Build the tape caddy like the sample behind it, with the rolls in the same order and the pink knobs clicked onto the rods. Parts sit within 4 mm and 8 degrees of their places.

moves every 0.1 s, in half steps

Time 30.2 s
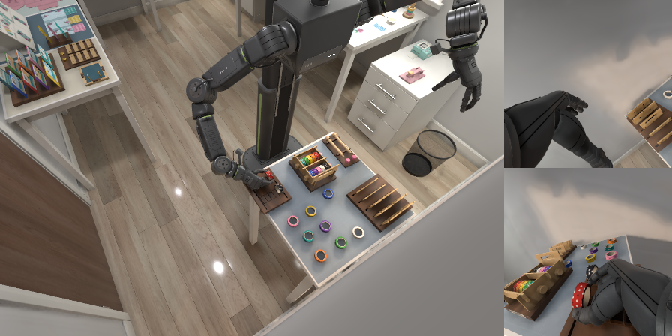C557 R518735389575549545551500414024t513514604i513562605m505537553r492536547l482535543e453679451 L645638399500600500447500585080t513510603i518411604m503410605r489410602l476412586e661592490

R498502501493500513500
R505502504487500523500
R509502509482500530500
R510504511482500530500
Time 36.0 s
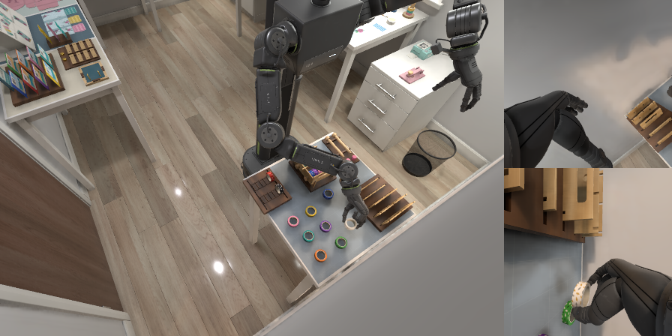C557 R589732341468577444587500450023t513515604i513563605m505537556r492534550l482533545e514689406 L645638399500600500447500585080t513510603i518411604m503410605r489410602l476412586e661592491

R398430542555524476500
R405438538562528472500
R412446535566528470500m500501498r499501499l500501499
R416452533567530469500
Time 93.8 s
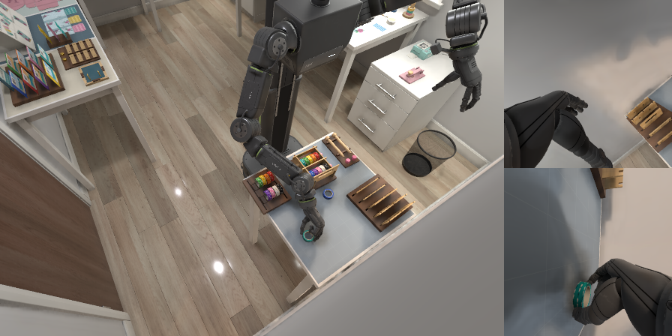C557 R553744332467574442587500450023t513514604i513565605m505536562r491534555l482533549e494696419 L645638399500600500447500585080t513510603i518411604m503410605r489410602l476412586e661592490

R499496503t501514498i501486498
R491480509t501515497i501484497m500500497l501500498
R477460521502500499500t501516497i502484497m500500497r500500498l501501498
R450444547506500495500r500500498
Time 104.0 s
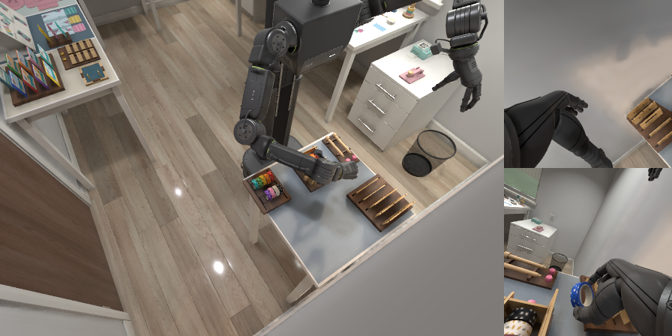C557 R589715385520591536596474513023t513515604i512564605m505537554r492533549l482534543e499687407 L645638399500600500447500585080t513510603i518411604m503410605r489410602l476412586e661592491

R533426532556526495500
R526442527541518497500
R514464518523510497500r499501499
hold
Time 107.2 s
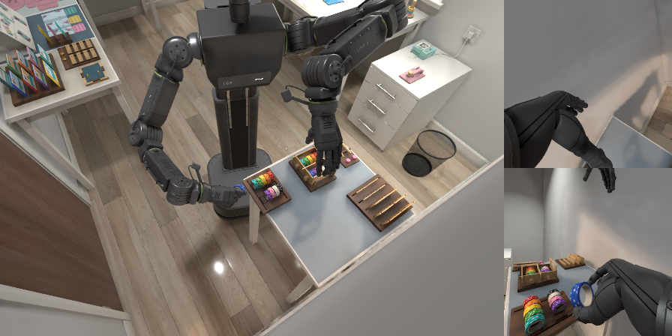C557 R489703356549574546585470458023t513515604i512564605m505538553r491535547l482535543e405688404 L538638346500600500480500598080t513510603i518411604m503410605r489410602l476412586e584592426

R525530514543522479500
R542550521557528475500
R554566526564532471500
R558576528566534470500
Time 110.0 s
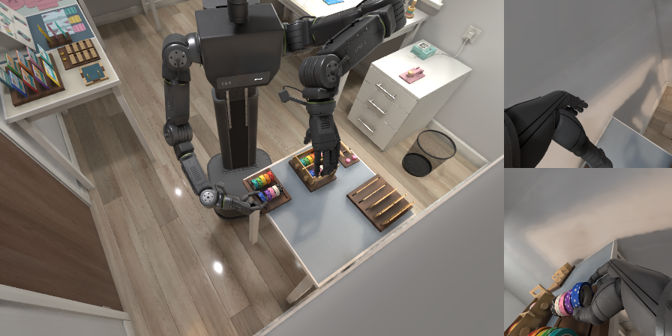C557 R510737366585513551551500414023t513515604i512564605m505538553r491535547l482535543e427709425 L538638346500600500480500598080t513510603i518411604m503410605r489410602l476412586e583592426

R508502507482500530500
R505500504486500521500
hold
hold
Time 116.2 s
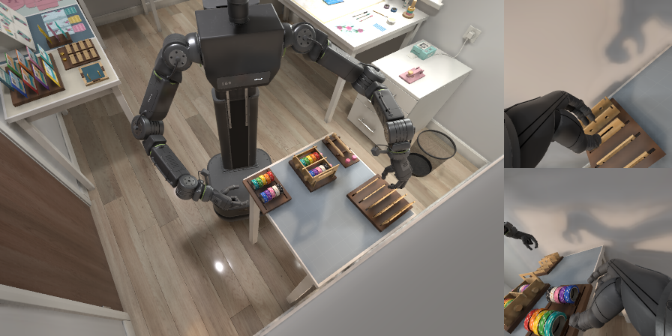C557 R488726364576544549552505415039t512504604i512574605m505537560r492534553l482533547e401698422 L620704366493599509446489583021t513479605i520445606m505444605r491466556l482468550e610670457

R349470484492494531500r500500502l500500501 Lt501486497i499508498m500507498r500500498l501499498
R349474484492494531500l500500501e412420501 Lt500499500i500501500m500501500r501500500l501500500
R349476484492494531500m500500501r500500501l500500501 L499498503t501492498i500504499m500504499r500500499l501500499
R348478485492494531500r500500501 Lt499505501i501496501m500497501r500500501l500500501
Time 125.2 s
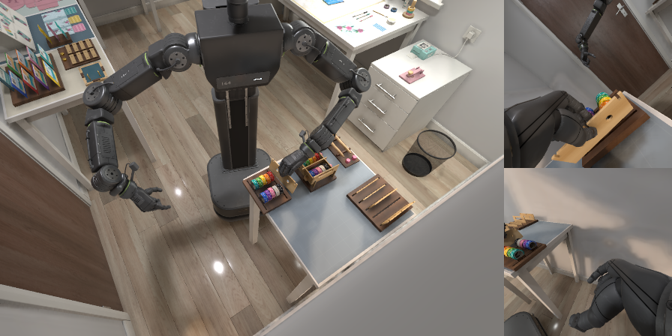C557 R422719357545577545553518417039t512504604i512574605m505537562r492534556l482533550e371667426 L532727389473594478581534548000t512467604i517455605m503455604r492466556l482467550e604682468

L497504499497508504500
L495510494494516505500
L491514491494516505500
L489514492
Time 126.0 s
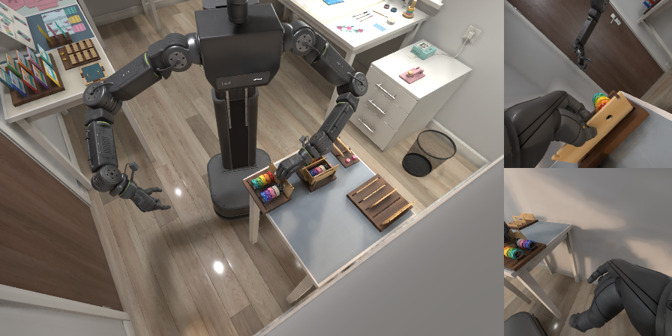C557 R422719357545577545553518417039t512504604i512574605m505537562r492534556l482533550e371667426 L530731387469593478584537540000t512467604i517454605m503455604r492466556l482467550e602685466

L498508505
L497504508501500502500
L498502505504502503500
L499502503505502504500
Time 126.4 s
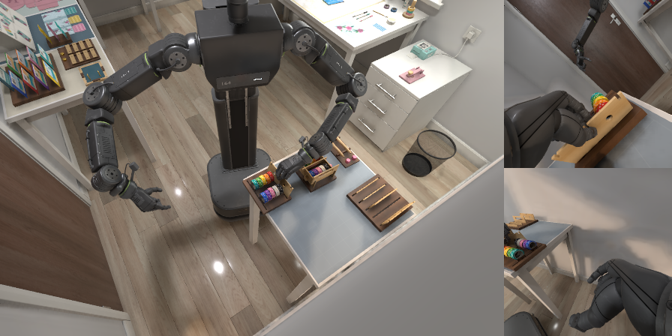C557 R422719357545577545553518417039t512504604i512574605m505537562r492534556l482533550e371667426 L529732388468592479584538540000t512467604i517454605m503455604r492466556l482467550e601685466

L501502497506502503500
L501502497505502504500
L502502499
L503502501502500499500
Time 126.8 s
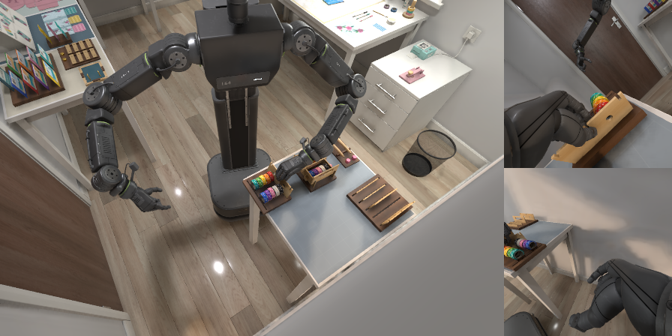C557 R422719357545577545553518417039t512504604i512574605m505537562r492534556l482533550e371667426 L529733387466592482583538540000t512467604i517455605m503455604r492466556l482467550e601686465

L497500499509500486500
L489498497516502474500
L484496490522502464500
L481498490523500461500
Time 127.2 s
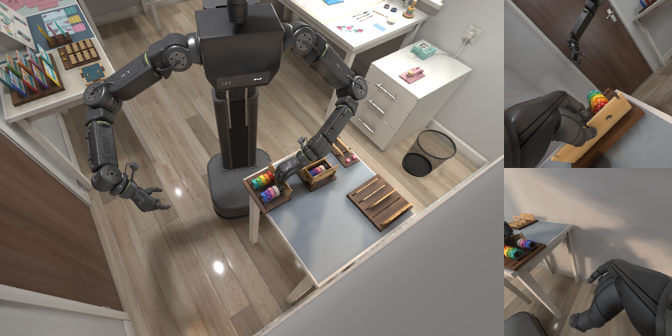C557 R422719357545577545553518417039t512504604i512574605m505537562r492534556l482533550e371667426 L528733387477597489587525542000t512467604i517454605m503456604r492466556l482467550e600685460

L484500490518498466500
L487502493514498475500
L494504497510498484500
L497504499
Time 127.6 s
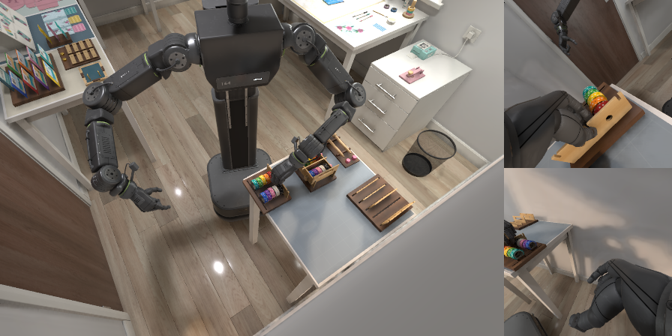C557 R422719357545577545553518417039t512504604i512574605m505537562r492534556l482533550e371667426 L526733386494600498590506544000t512467604i517454605m503455604r492466556l482467550e597687452

L500504500503500496500
hold
hold
hold
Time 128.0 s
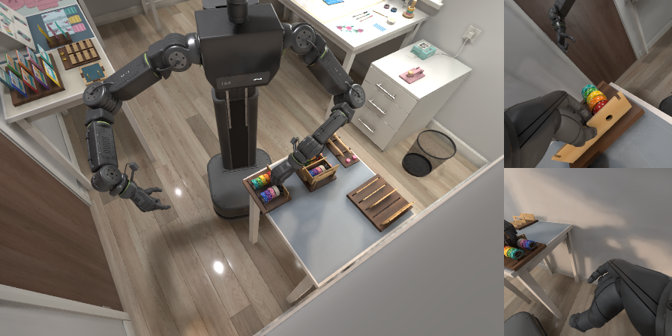C557 R422719357545577545553518417039t512504604i512574605m505537562r492534556l482533550e371667426 L526734385495600500590504544000t512467604i517454605m503455604r492466556l482467550e597687451

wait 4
L502500504
hold
hold
L501500502
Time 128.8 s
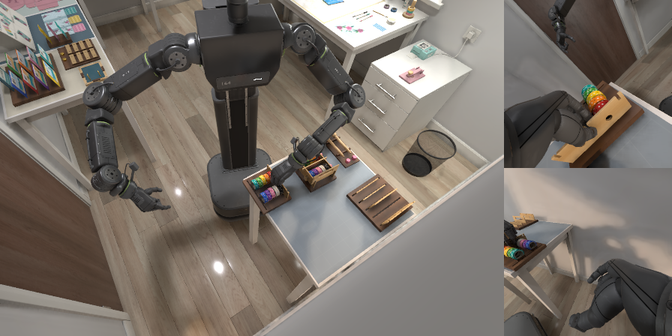C557 R422719357545577545553518417039t512504604i512574605m505537562r492534556l482533550e371667426 L526734385495600500590504544000t512467604i517454605m503455604r492466556l482467550e597687451

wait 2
Lt499499500i500501500m500501500
Lt499500500i500501500m500501500
Lt500501500i500499500m500499500
L501498502t500501500i500498500m500498500
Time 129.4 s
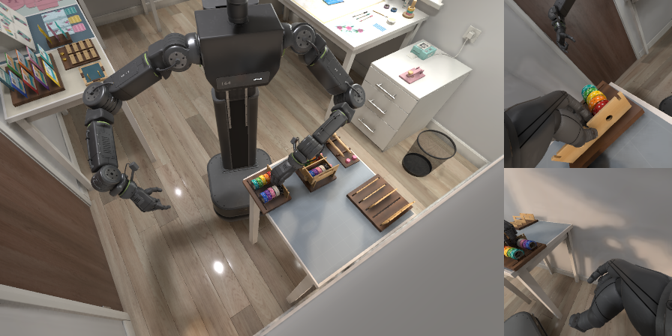C557 R422719357545577545553518417039t512504604i512574605m505537562r492534556l482533550e371667426 L526734385495600500590504544002t512469604i518453605m503455604r492466556l482467550e597687451

L501480502t500501500i500497500m500497500
L505460502500498500500t500502500i500497500m499497500
L522446495500488500500t500505500i500495500m500494500
L548442488502476499500t501505500i501495500m502494501
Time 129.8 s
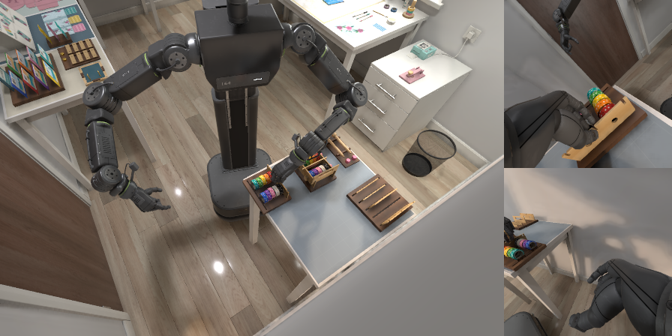C557 R422719357545577545553518417039t512504604i512574605m505537562r492534556l482533550e371667426 L528728385495600500588504547011t512472604i518449605m502449604r492466556l482467550e598685451

L586448475504458498500t501504500i502496500
L616458466504442498500
L636468458505434497500t500502500m501499500
L646476455505432497500m501499500
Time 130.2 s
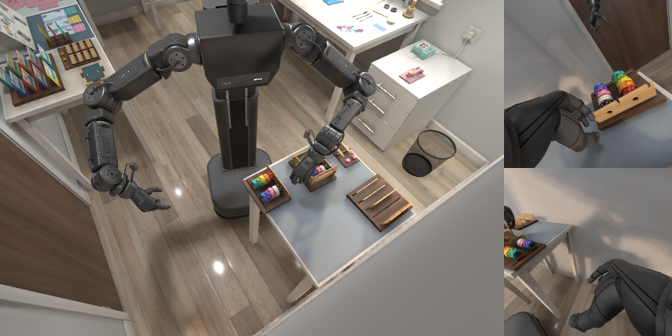C557 R422719357545577545553518417039t512504604i512574605m505537562r492534556l482533550e371667426 L547721379497600501568502573017t513475604i519446605m505446605r492466556l482467550e605678456

L649480456505434497500
L650484455504434498500
L650488455504436498500
L650490455504436498500
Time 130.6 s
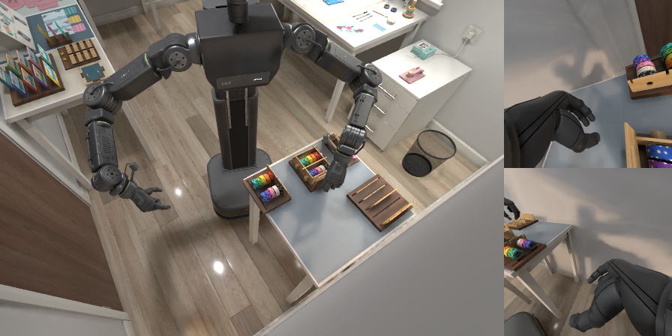C557 R422719357545577545553518417039t512504604i512574605m505537562r492534556l482533550e371667426 L572718371496600503536499593018t513476604i520446605m505446605r492466556l482467550e609672460

L650492455505436497500
L650494455504436495500
L650498455504436495500
L649500453504438495500
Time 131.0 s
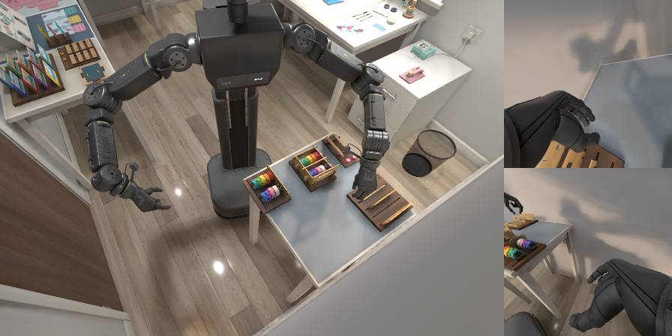C557 R422719357545577545553518417039t512504604i512574605m505537562r492534556l482533550e371667426 L597718363496600504500496600018t513476604i520446605m505446605r492466556l482467550e610671459

L649504453504438495500
L649506453504438495500
L649512456504438495500
L644518456504440495500
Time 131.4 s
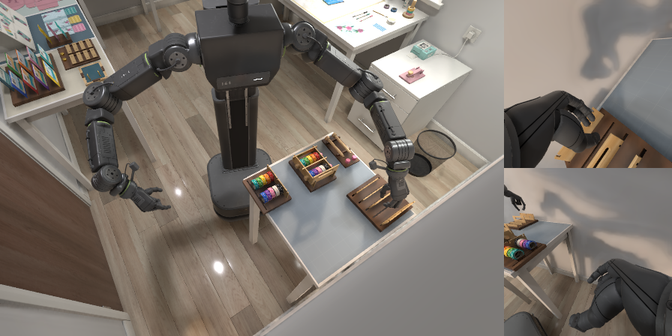C557 R422719357545577545553518417039t512504604i512574605m505537562r492534556l482533550e371667426 L623719355495600506465493593018t513476604i520446605m505446605r492466556l482467550e607671450

L628526460503450496500
L603532469503462496500
L565536482
L530534493501490497500
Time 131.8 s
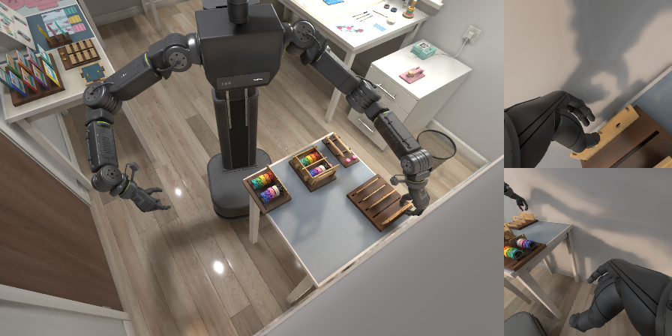C557 R422719357545577545553518417039t512504604i512574605m505537562r492534556l482533550e371667426 L639724349494600507446491584018t513476604i520446605m505446605r492466556l482467550e601670436

L509526500
hold
hold
L498500501
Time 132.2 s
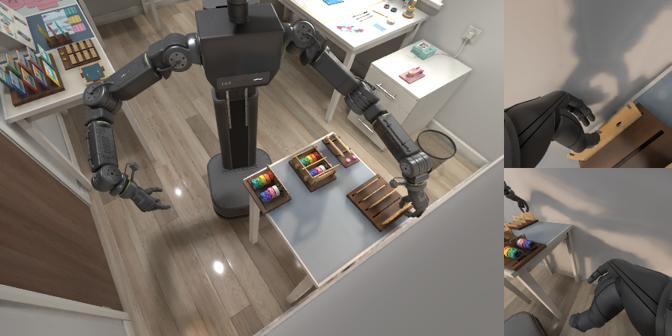C557 R422719357545577545553518417039t512504604i512574605m505537562r492534556l482533550e371666426 L640727349495600507445492583018t513476604i520446605m505446605r492466556l482467550e599671434

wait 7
L498498501
hold
hold
hold
L497516504
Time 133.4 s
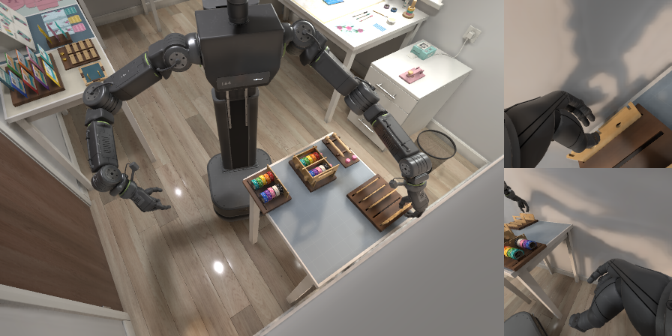C557 R422719357545577545553518417039t512504604i512574605m505537562r492534556l482533550e371667426 L640727349495600506445492583018t513476604i520446605m505446605r492466556l482467550e599671434

L495532507
L491540509
L491532509
L493520508
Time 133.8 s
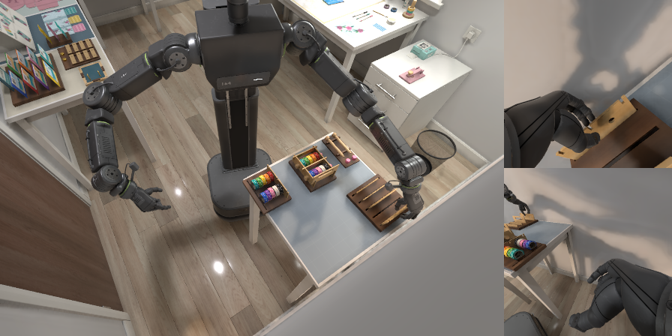C557 R422719357545577545553518417039t512504604i512574605m505537562r492534556l482533550e371667426 L639733350495600507445492583018t513476604i520446605m505446605r492466556l482467550e598673434

hold
L497502504
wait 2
Lt500493500i499504500m498504500
hold
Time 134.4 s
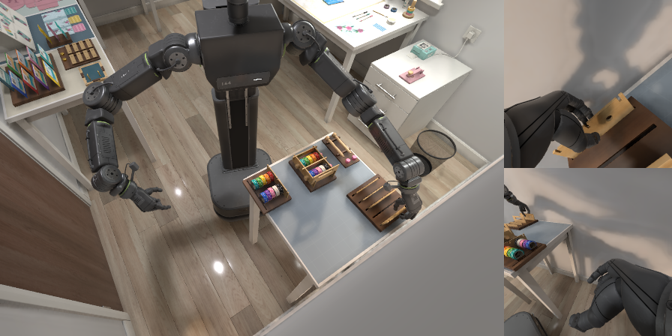C557 R422719357545577545553518417039t512504604i512574605m505537562r492534556l482533550e371667426 L638733350495600507445492583015t513475604i519447605m505446605r492466556l482467550e598674434

Lt501492500i499504500m498505500
Lt501494500i499504500m500505500
Li499504500m500506499
Li499504500
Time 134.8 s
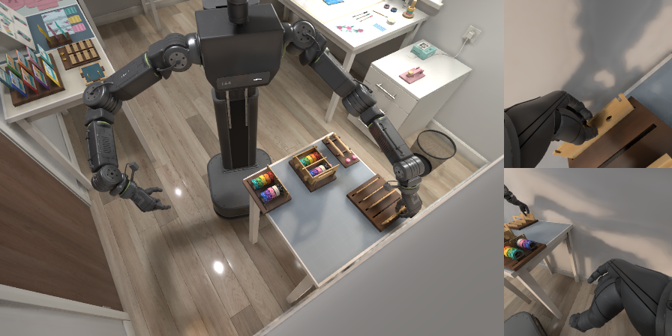C557 R422719357545577545553518417039t512504604i512574605m505537562r492534556l482533550e371667426 L638733350495600507445492583002t513467604i518452605m503452605r492466556l482467550e598674434

Lt500497499i500505499m500507497
Lt500495498i500505498m501507496
Lt500493498i500507498m501508496
Lt500490497i499507498m501508496
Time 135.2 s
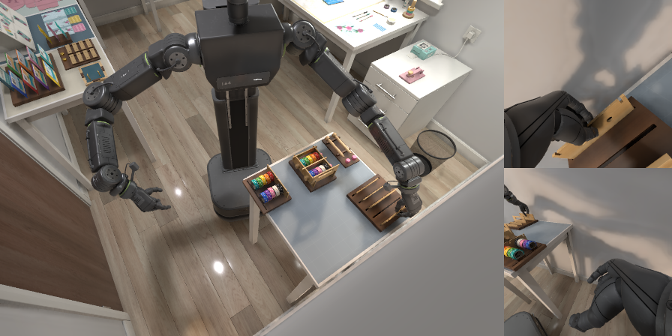C557 R422719357545577545553518417039t512504604i512574605m505537562r492534556l482533550e371667426 L638733350495600507445492583000t513468605i518455605m504456604r492466556l482467550e598674434

Lt500487496
Lt500485494i499506497
hold
hold
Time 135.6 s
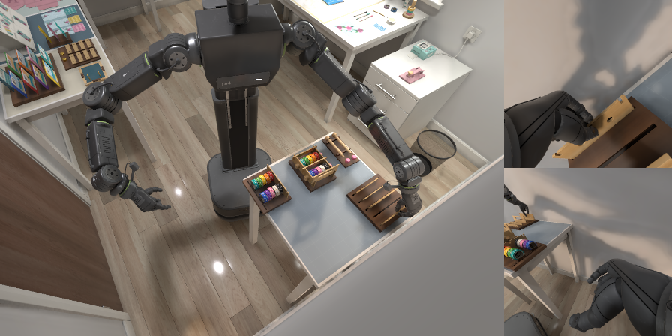C557 R422719357545577545553518417039t512504604i512574605m505537562r492534556l482533550e371667426 L638733350495600507446492583000t513468605i517456604m504456604r492466556l482467550e598674434

L498484501502506499500
L494470501504514498500
L474466502505534497500
L452470507509554495500
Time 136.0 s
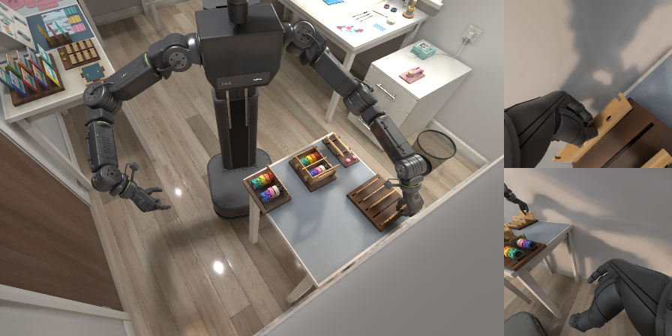C557 R422719357545577545553518417039t512504604i512574605m505537562r492534556l482533550e371667426 L637730350497600508452491587000t513468604i517456605m504456604r492466556l482467550e599673435

L427478511511568494500e517496525
L408482514513576495500
L389486517513576495500
L372488519513574495500
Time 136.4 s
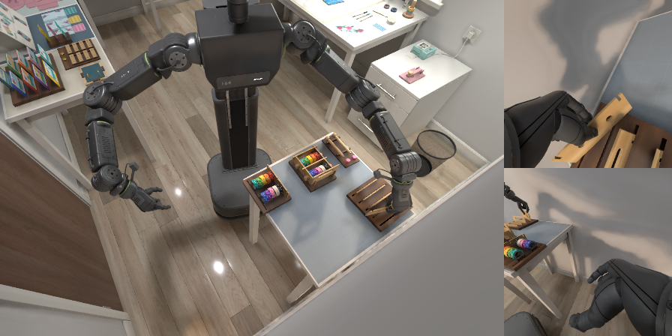C557 R422719357545577545553518417039t512504604i512574605m505537562r492534556l482533550e371666426 L624727352506599515490486598000t513468604i517456605m504456604r492466556l482467550e602672440

L357490521512560496500
L349490523508546498500
L346492524504528500500
L344494525
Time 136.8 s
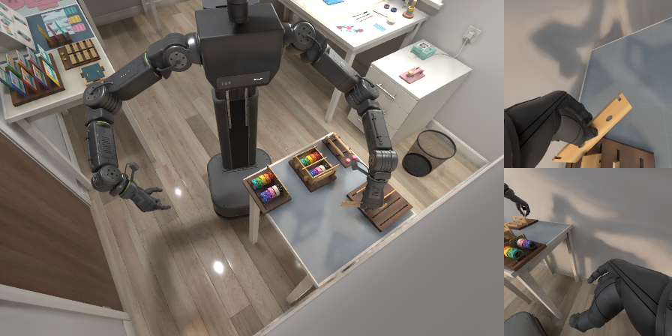C557 R422719357545577545553518417039t512504604i512574605m505537562r492534556l482533550e371666426 L600725355513598517519481596000t513468604i517456605m504456604r492466556l482467550e603675444

L347494526
L355494524
L381496519e482516487
L410498513e489506483
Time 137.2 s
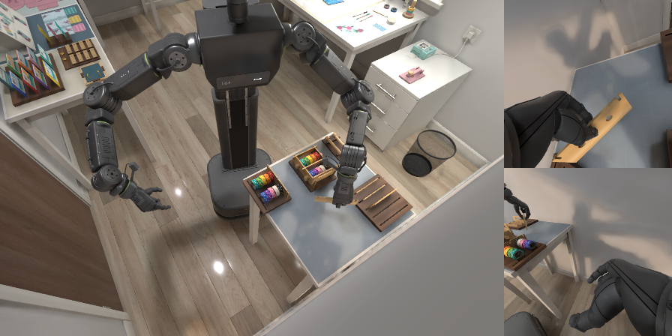C557 R422719357545577545553518417039t512504604i512574605m505537562r492534556l482533550e371666426 L575724359514598517521480596000t513468604i517456605m504456604r492466556l482467550e600679444

L448498509
hold
L493498504501500502500
hold
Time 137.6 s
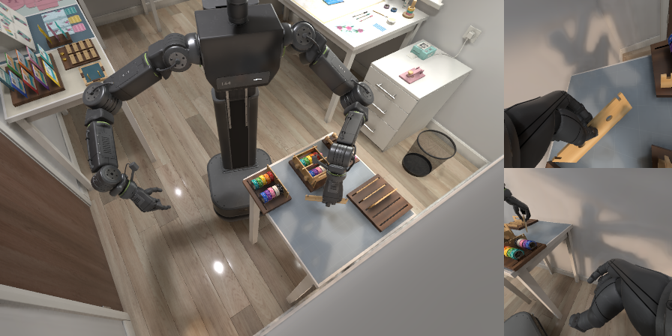C557 R422719357545577545553518417039t512504604i512574605m505537562r492534556l482533550e371667426 L569724360513598517521480596000t513468604i517456605m504456604r492466556l482467550e599679443

hold
hold
R499496503 L501496502
R499486503e499484498 L501486502e499486498
R501472502e501468497 L502472504e499472498
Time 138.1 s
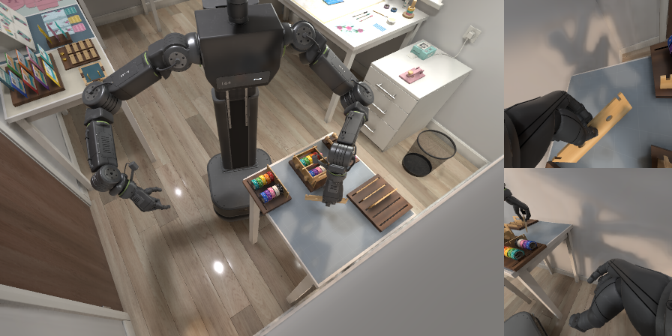C557 R422718357545577545553518417039t512504604i512574605m505537562r492534556l482533550e371666426 L569723360513598518521480596000t513468604i517456605m504456604r492466556l482467550e599678443

R501454502e501454497 L502456504e499456498
R501440502e499446498 L502442504e499448498
R500434504e498444501 L501436502e500444496
R500438504e500446500 L501438502e500444496
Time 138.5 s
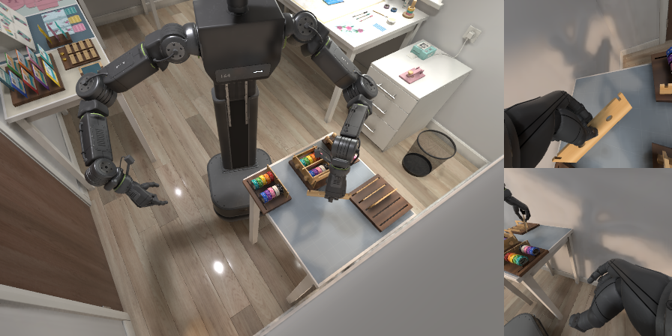C557 R422709357545577545553518417039t512504604i512574605m505537562r492534556l482533550e371657426 L569714360513598518521480596000t513468604i517456605m504456604r492466556l482467550e600670443

R502444504e502448499 L501444502e498446496
R501444502e502448499 L501444502e499446498
R501444502e502448499 L501444502e499446498
R501446502e502448499 L499446503e499446498
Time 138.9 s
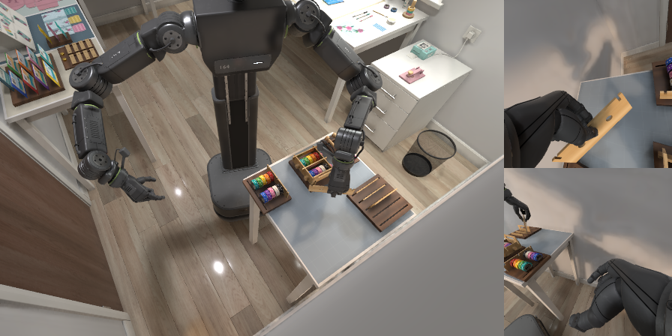C557 R422699357545577545553518417039t512504604i512574605m505537562r492534556l482533550e371648426 L569704360513598518521480596000t513468604i517456605m504456604r492466556l482467550e600661442

R502446504e502448499 L499446503e499446498
R501446502e502448499 L501446502e499446498
R501444502e502450499 L501446502e499448498
R501446502e502452499 L502446504e499450498
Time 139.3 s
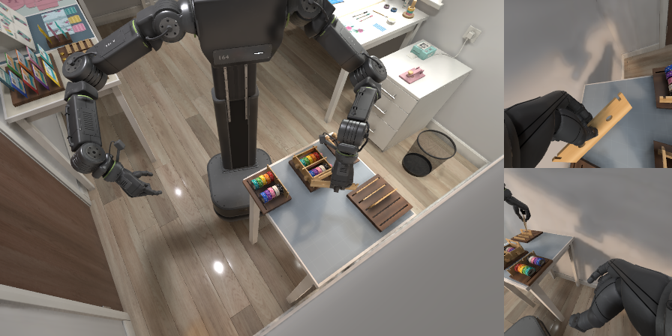C557 R422690357545577545553518417039t512504604i512574605m505537562r492534556l482533550e371638426 L569695360513598518521480596000t513468604i517456605m504456604r492466556l482467550e600652442

R502452504e502454499 L502452504e497452499
R500462504e504460500 L501462502e496454500
R500476504 L501476502
hold
